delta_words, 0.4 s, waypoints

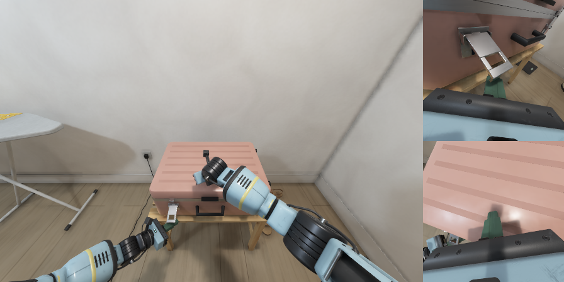R -44 543 457, -27 81 52, 88 -1 48, 0. L -177 723 331, 66 37 65, 70 0 -71, 0. Base. Head 0 35. Camera 778, 0 58 82, 100 0 0

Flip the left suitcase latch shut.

R down 8 tipaway 0 L tipaway 0 B500501500 E499499
